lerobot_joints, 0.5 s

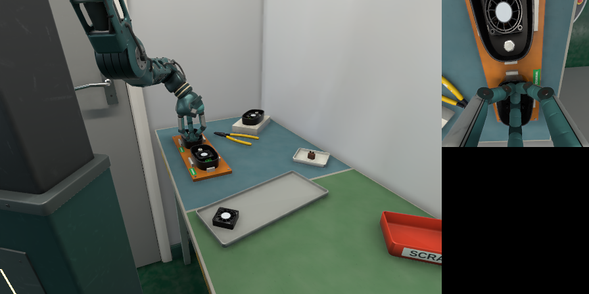R joints -6 15 67 -40 -88 -79, 455 -34 848, 2 0 -100, 2 100 0, 0, tips 0 -7 152, 7 4 151, -6 4 152. Torso joints 834. Base. Camera -333 -347 1210, 87 24 -43, 24 -97 -4
{"j1.pos": -5.9, "j2.pos": 15.2, "j3.pos": 66.9, "j4.pos": -40.1, "j5.pos": -87.7, "j6.pos": -79.0, "grip.pos": 0, "thumb_x.pos": 0.0, "thumb_y.pos": -6.9, "thumb_z.pos": 152.0, "index_x.pos": 7.2, "index_y.pos": 4.2, "index_z.pos": 151.4, "middle_x.pos": -6.1, "middle_y.pos": 3.5, "middle_z.pos": 152.5, "t1.pos": 833.8, "forward.pos": 0.0, "left.pos": 0.0, "turn_left.pos": 0.0}

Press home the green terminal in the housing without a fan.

{"j1.pos": -5.5, "j2.pos": 14.9, "j3.pos": 69.1, "j4.pos": -39.8, "j5.pos": -89.4, "j6.pos": -81.2, "grip.pos": 4, "thumb_x.pos": 0.0, "thumb_y.pos": -10.8, "thumb_z.pos": 152.9, "index_x.pos": 9.3, "index_y.pos": 5.2, "index_z.pos": 152.5, "middle_x.pos": -9.1, "middle_y.pos": 5.5, "middle_z.pos": 152.6, "t1.pos": 833.7, "forward.pos": 0.1, "left.pos": 0.0, "turn_left.pos": 0.1}
